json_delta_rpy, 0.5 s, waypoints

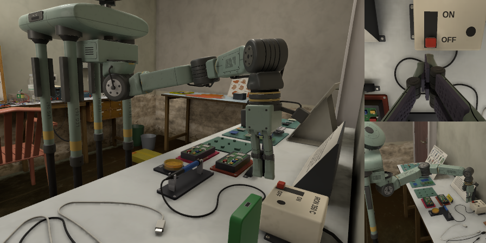R 867 -142 83, 10 0 -100, -1 -100 0, 0. Base. Camera 999 -647 289, -57 80 -21, 81 58 3

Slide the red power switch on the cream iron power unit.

{"arm": {"position": {"x": 34.3, "y": -1.2, "z": -7.7}, "rotation": {"roll": 0.1, "pitch": -0.1, "yaw": 0.0}}, "base": {"forward": -0.5, "left": 0.1, "turn_left": 0.0}}
